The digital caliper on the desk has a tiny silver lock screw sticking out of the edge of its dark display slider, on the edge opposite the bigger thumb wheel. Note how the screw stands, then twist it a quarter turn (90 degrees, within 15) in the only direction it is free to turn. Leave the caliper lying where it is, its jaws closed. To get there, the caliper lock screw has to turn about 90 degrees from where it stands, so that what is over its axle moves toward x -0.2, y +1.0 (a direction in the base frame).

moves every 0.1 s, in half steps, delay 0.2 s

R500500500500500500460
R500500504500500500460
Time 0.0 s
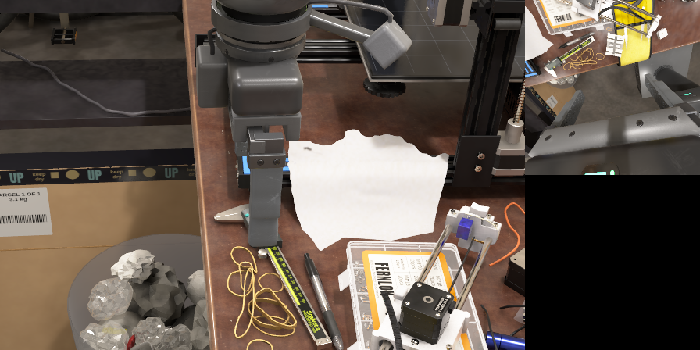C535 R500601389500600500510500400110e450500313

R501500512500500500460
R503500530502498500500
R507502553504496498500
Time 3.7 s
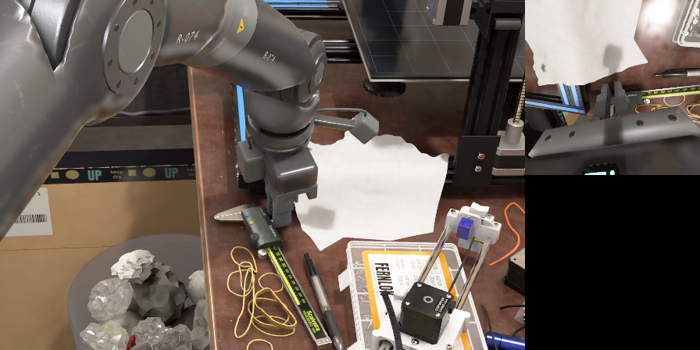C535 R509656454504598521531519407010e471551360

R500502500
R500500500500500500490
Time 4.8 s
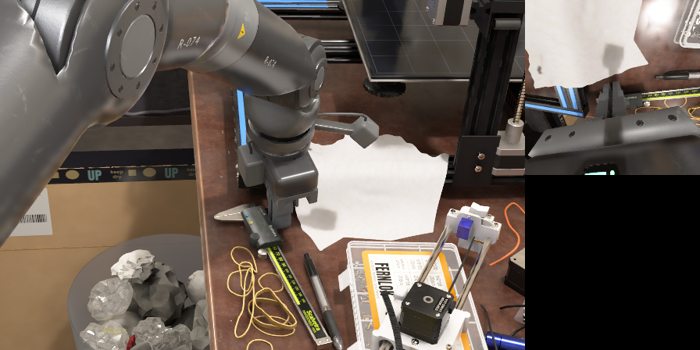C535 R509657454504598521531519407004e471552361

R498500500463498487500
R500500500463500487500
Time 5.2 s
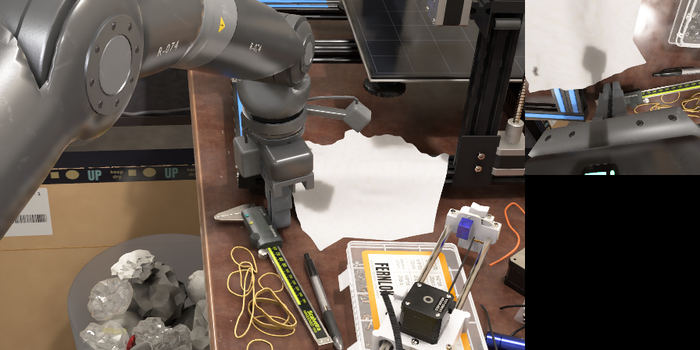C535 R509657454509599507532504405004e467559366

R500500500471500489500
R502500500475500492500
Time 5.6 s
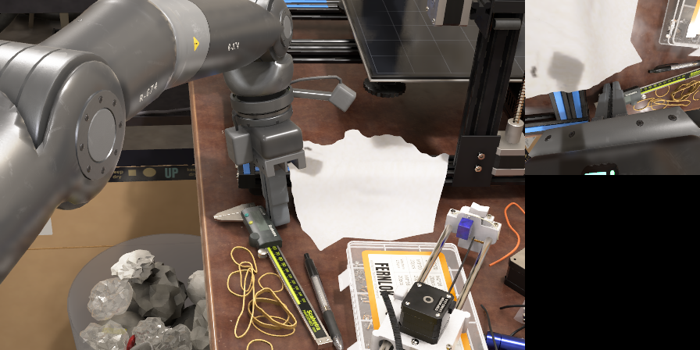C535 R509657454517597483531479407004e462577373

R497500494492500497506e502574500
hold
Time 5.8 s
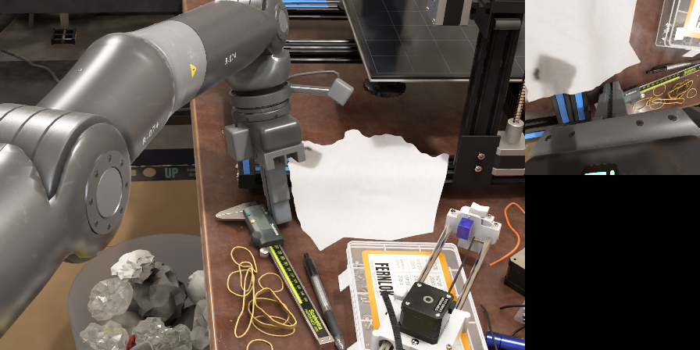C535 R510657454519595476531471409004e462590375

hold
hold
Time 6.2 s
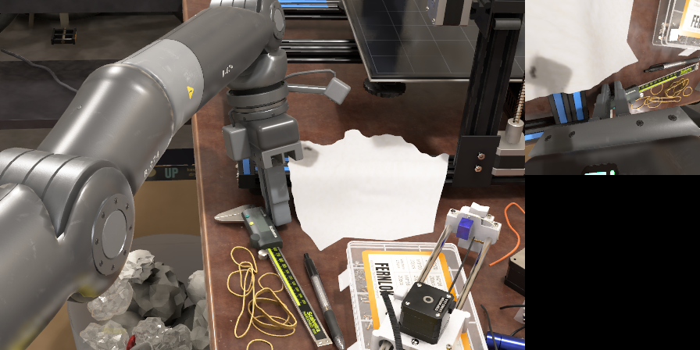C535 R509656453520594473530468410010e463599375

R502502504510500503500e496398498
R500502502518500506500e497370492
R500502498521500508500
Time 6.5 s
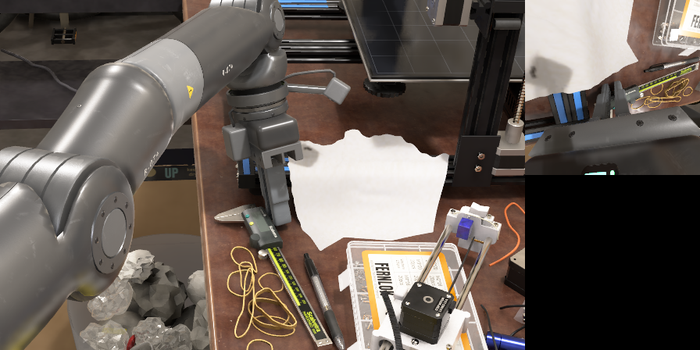C535 R509656453520594473530468410010e463597375

R500502500525500510500
R500500500529500511500
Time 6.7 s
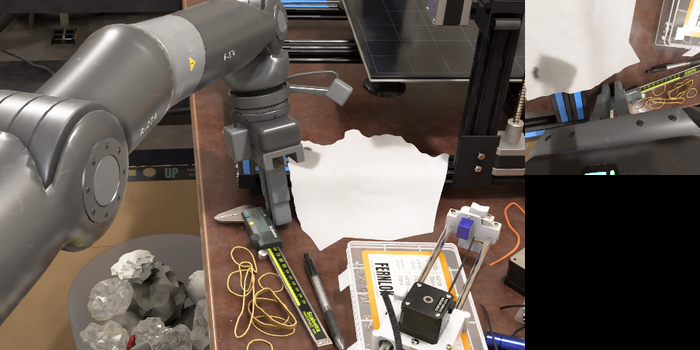C535 R510657454519596478531473409010e462584375

R498498500531500511500
R498496500531500511500
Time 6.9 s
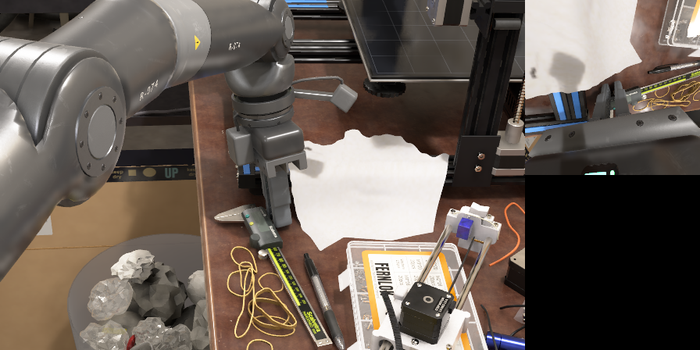C535 R510657454517597484531479407010e463574372

R500496502531500511500
R502498500529500511500
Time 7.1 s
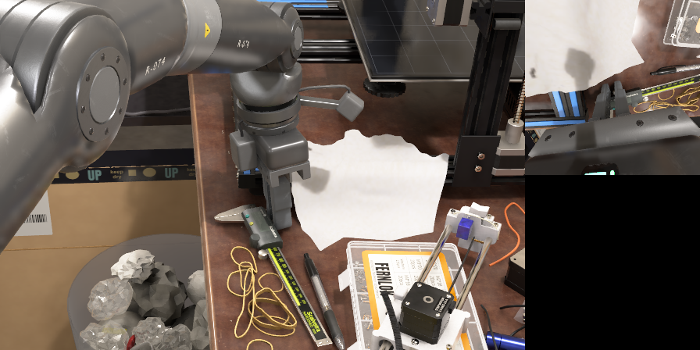C535 R510657454512599497532493406010e464565369

R500498500523500508500
R500498500516500505500
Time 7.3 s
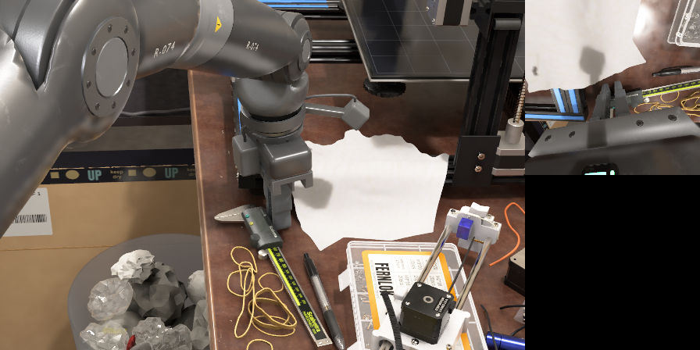C535 R509657454509599505532502405010e467558366

R500498502508500503500
R500498500
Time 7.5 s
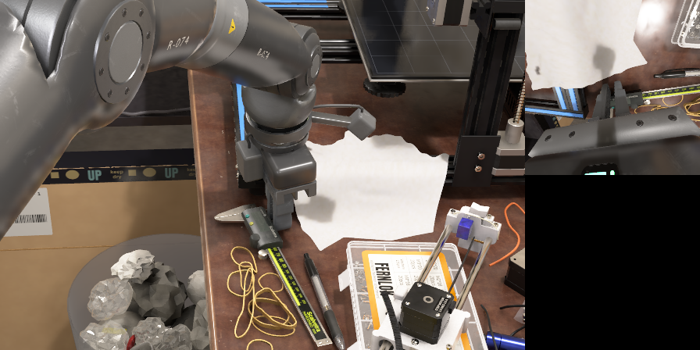C535 R509657454506599515532512406010e469554363

hold
hold
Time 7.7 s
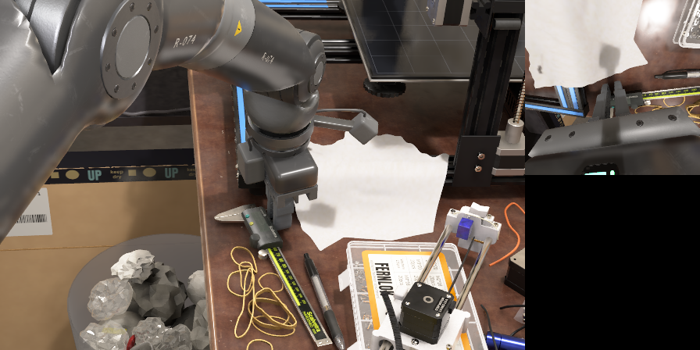C535 R510657454504598519532517407010e470553362

hold
R500502498502500500500
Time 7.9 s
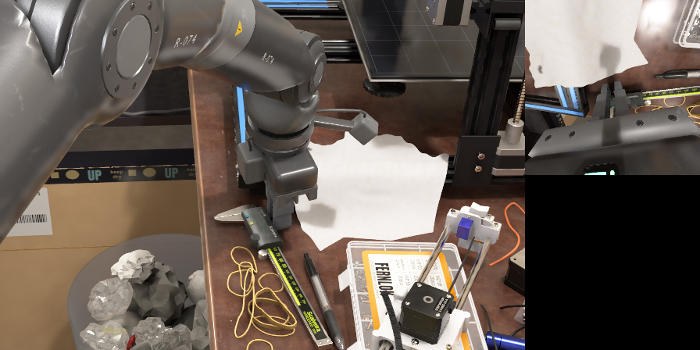C535 R509657454504598520532517407010e470552361

R500504496504502500490
hold
hold
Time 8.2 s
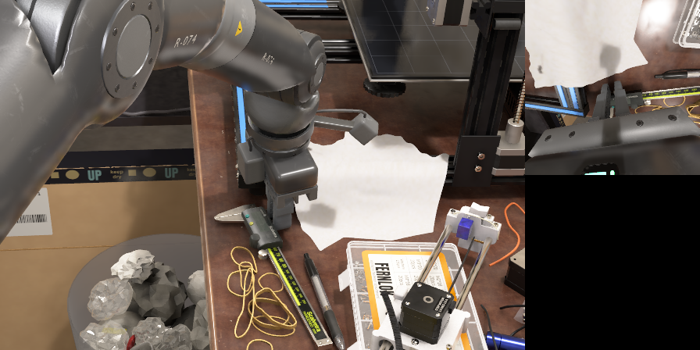C535 R509657454504598520532518407010e470552361

hold
hold
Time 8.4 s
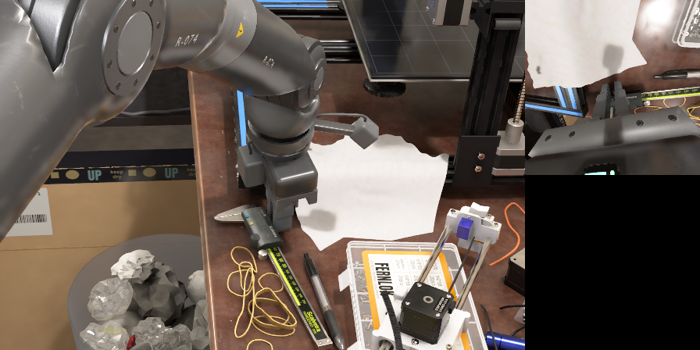C535 R509657453504598521531519407010e471552361

hold
R500500500498500500500
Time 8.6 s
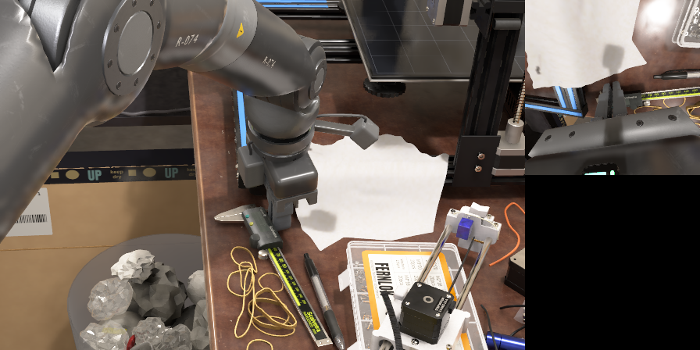C535 R509657453504598521531519407005e471552361

R500500500486500497500
R500500500473500492500
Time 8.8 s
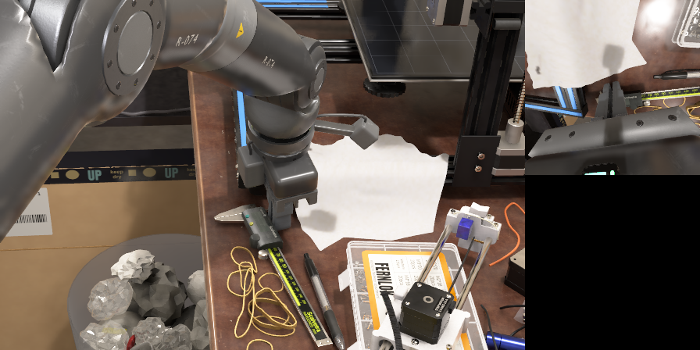C535 R509657453504598521531519407004e471552361

R500500502465498489500
R500500502465498487500
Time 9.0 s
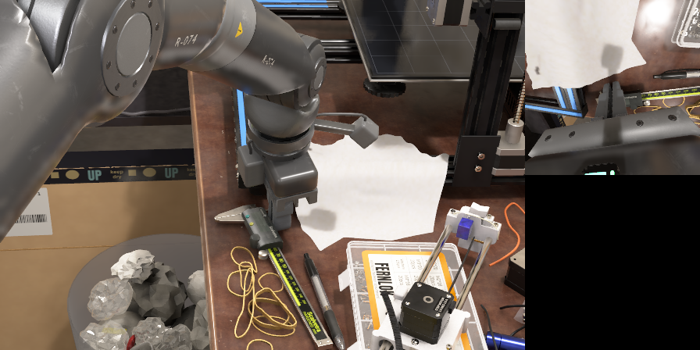C535 R510657453505598518531516406004e470553362

R500500500465500487500
R500500500465500487500
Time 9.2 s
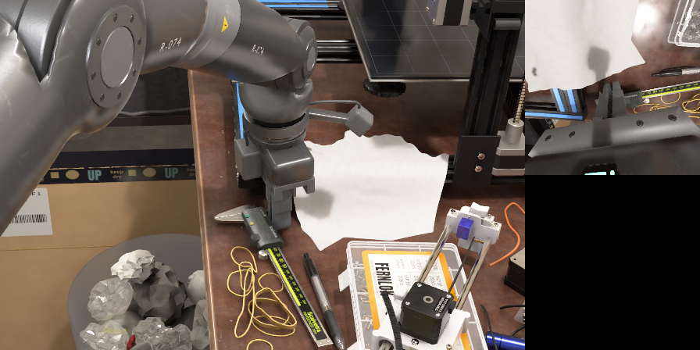C535 R509657453508599506532503405004e467558366

R500500500469500489500
R502498502475500492500
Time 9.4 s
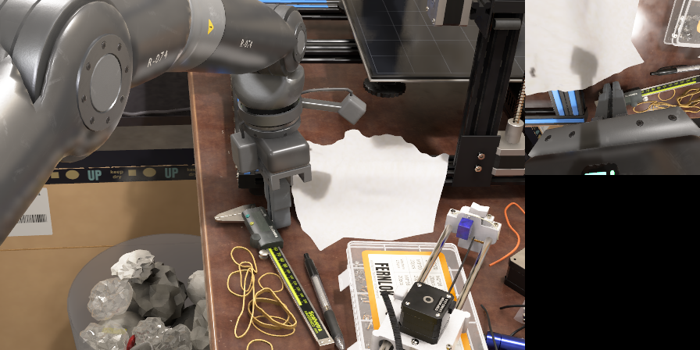C535 R510657453513599494532491406004e464566370

R502498502479500492510
R500498496484500495506e503626506
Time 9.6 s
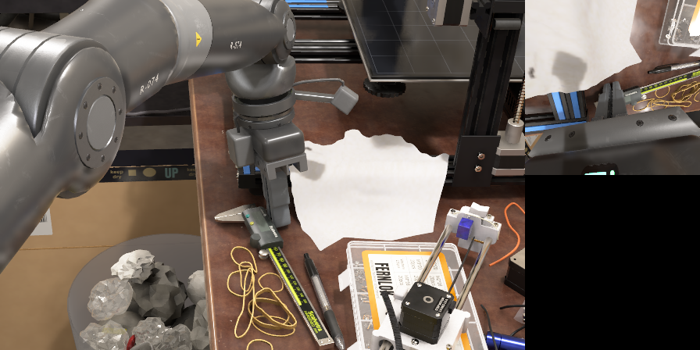C535 R510657453517597483531479407004e462576373

R497500494492500497500e502570502
hold
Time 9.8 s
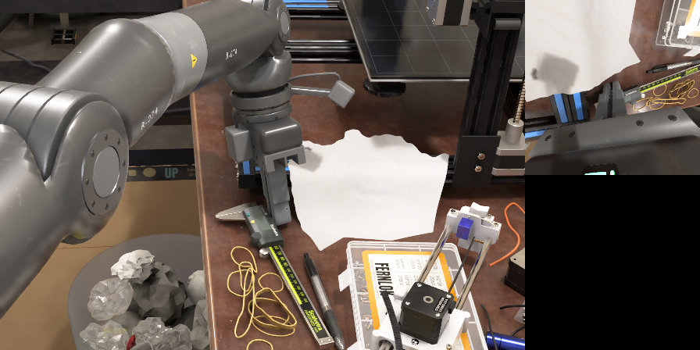C535 R510657454519595476530471409004e462589375

hold
R502504504504500502500e498456500
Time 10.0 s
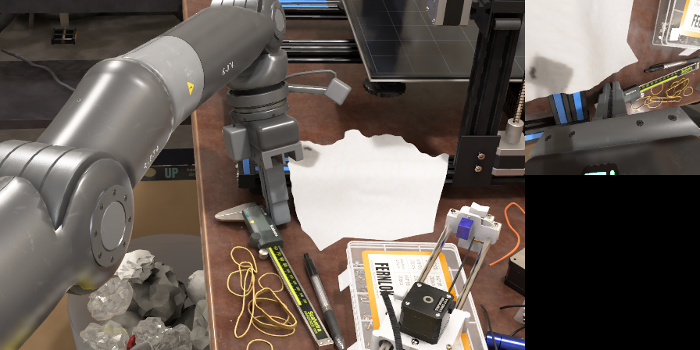C535 R510657453520594473530468410007e463598375

R502502504512500503500
R500502502518500506500
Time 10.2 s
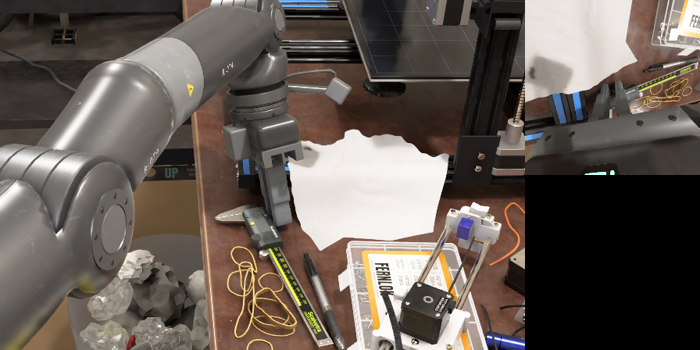C535 R510656453520594472530467410012e463598375

R498502498523500508500
R500502498527500510500
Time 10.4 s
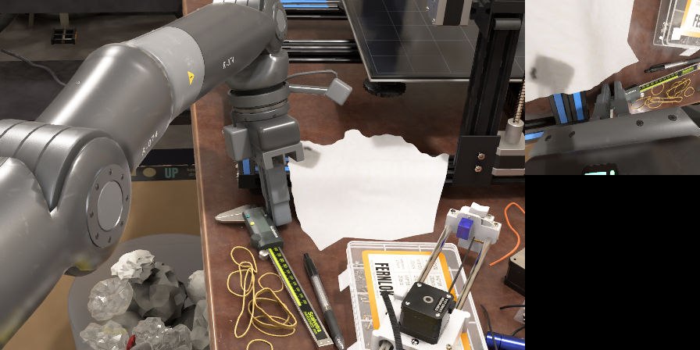C535 R510657454519595475530470409010e462589375

R500500500529500511500
R500498500531500511500
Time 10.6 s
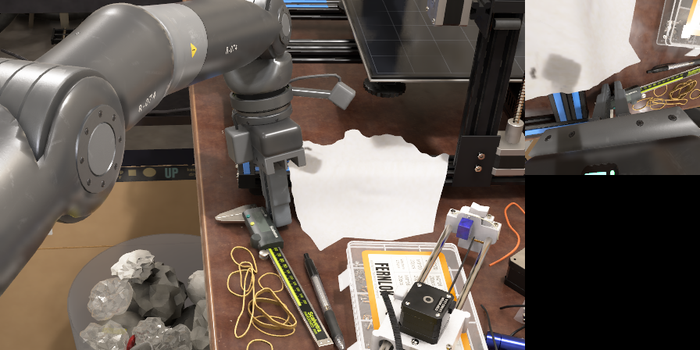C535 R510657454518596480531476408010e462577373

R500496500531500511500
R500496500531500511500
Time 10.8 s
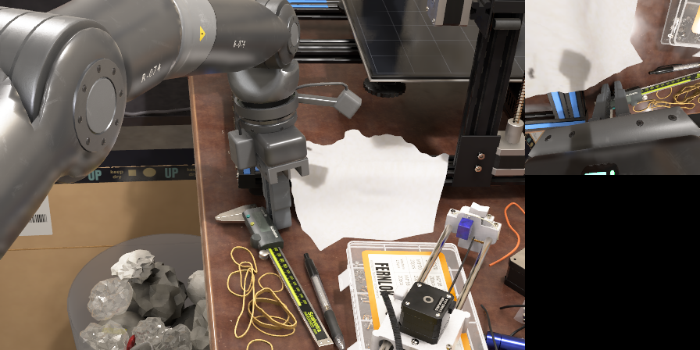C535 R510657453513599492532488406010e463568371

R500498500527500508500
R500498500522500506500
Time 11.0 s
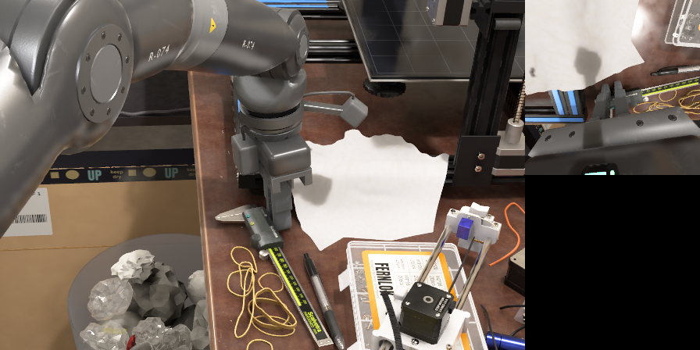C535 R510657453510599503532500405010e465560367

R498498500516500505500
hold
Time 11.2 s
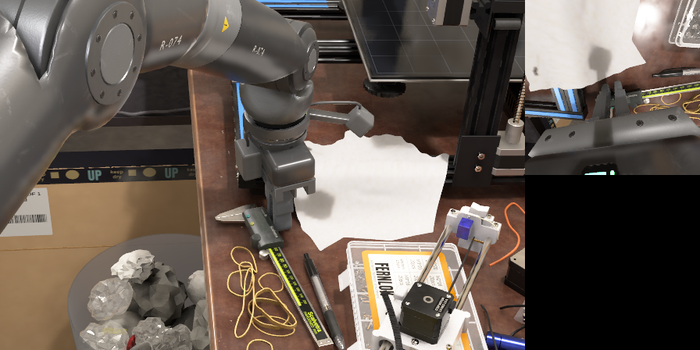C535 R510657453507599513532510406010e468555364

hold
hold
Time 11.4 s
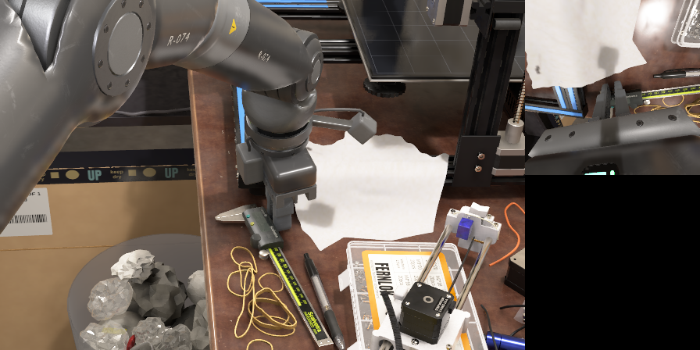C535 R510657453505598519531516406010e470552362

hold
hold
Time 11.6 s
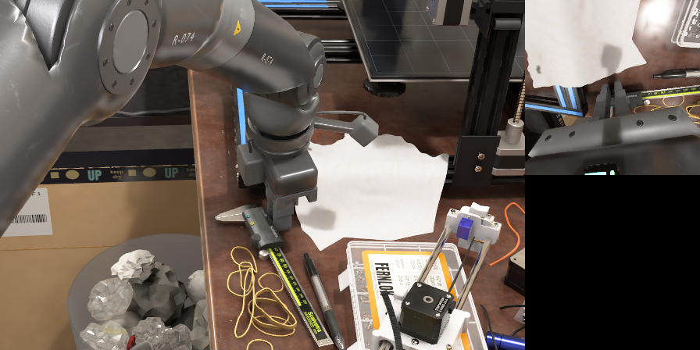C535 R509657453504598520531518407010e470552361

R502502500502500500500
R502502502504500500490
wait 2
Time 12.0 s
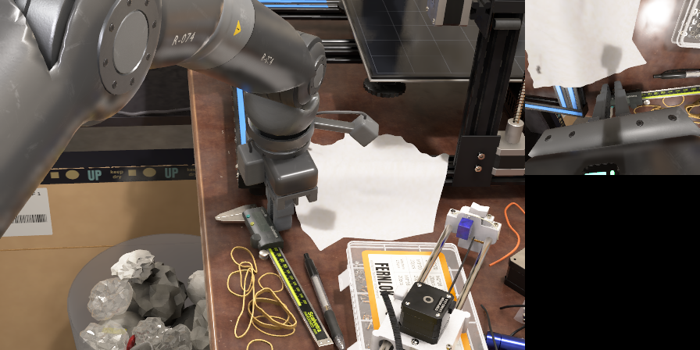C535 R509657453504598520531518407010e470552361

hold
hold
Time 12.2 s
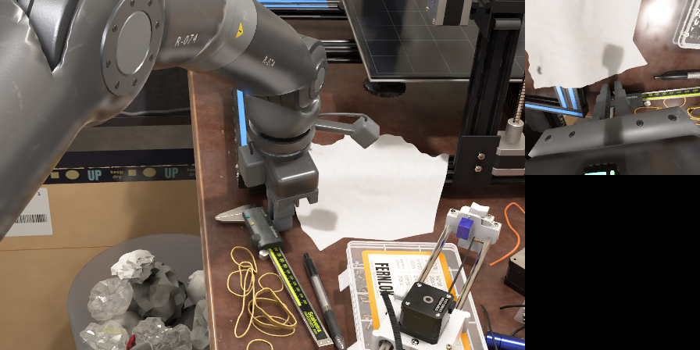C535 R510657454504598522531519407010e470552361

hold
R500500498498500500500
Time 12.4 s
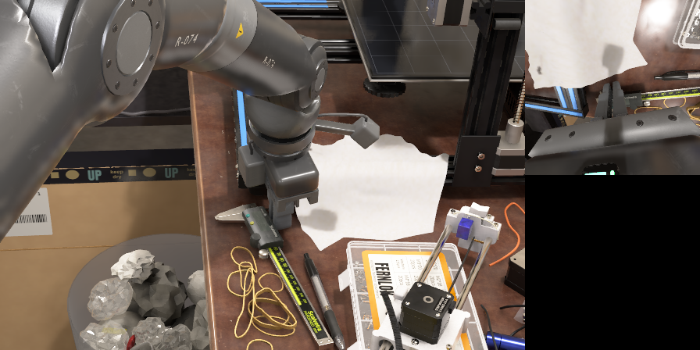C535 R510657454504598522531519407005e470552361

R500500498486500497500
R500500500473500492500
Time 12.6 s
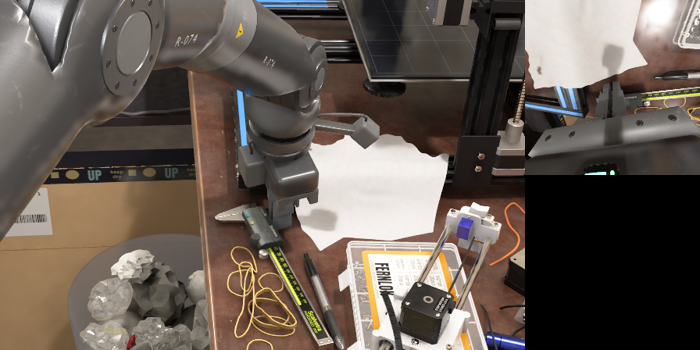C535 R510657454504598521531519407004e470552361

R500500502465500489500
R500500502463500487500
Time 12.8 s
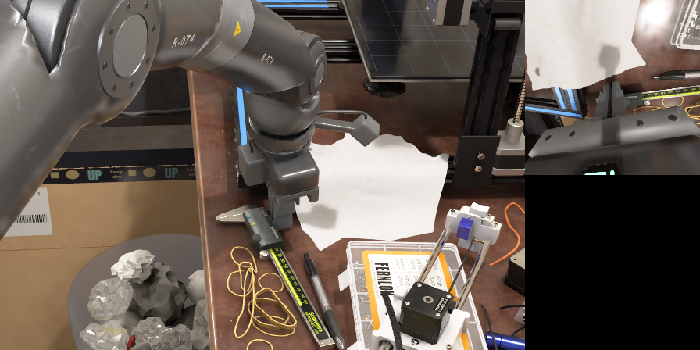C535 R510657453506599516531513406004e470553362

R500500500463500487500
R498500500465500487500
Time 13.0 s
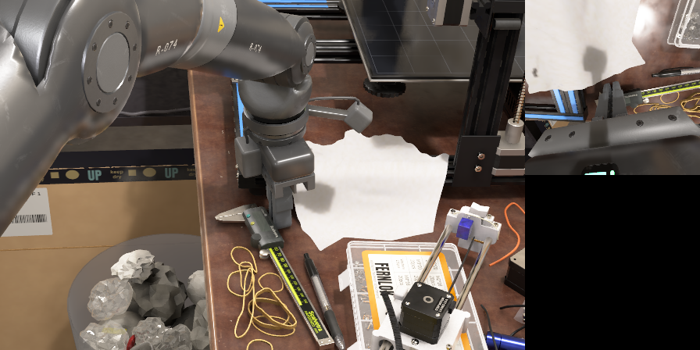C535 R510657453509599503532500405004e466559366

R500500500471500489500
R502498502477500492500
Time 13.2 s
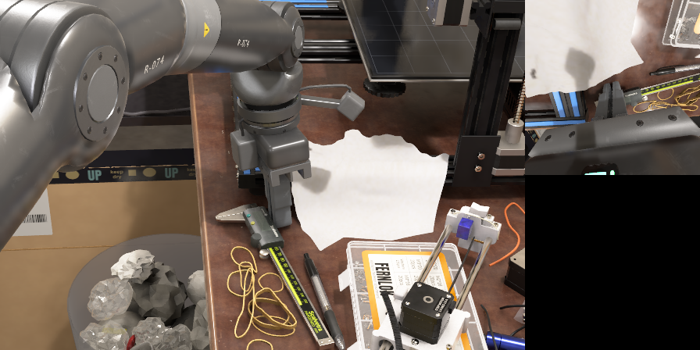C535 R510657453514599491531487406004e464567370

R502498500478500494500
R498498496482500494500e505634507
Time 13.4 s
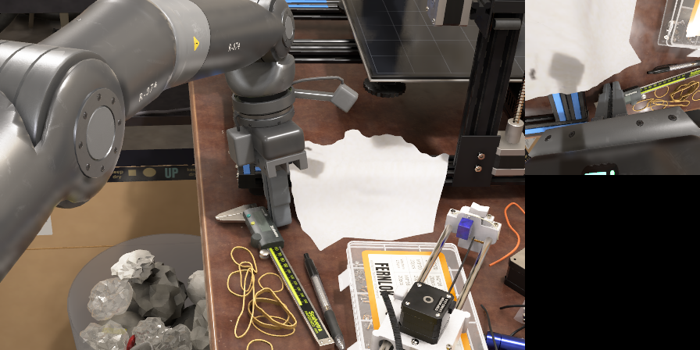C535 R510657454517597481531477408004e462576373

Re502578500
hold
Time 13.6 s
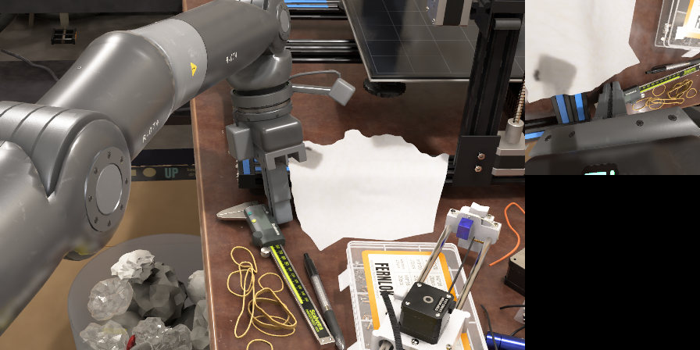C535 R510656454519595476530472409004e462589375

R498500498
hold
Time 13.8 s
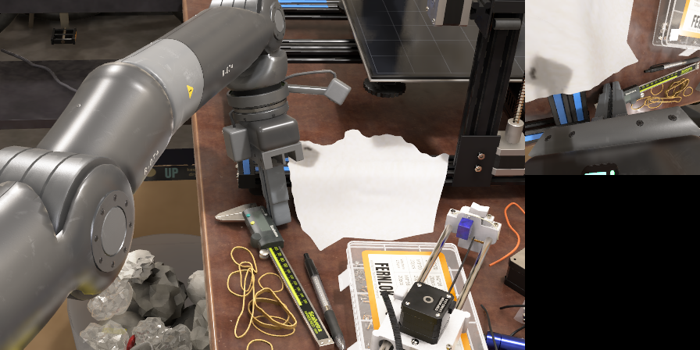C535 R510657453520594473530467410004e463599375

R498500500500500500510
R500500500500500500506e502506500
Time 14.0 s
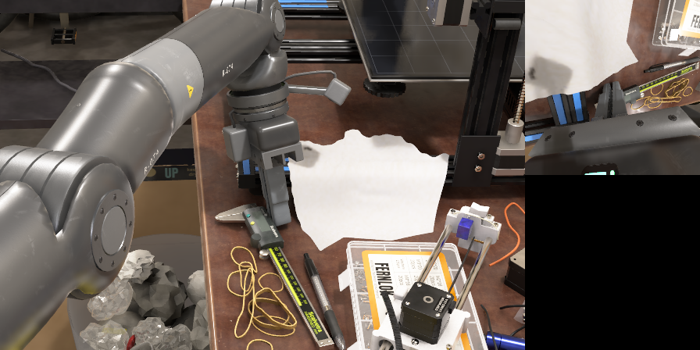C535 R510657453520594473530467410004e463598375

hold
hold
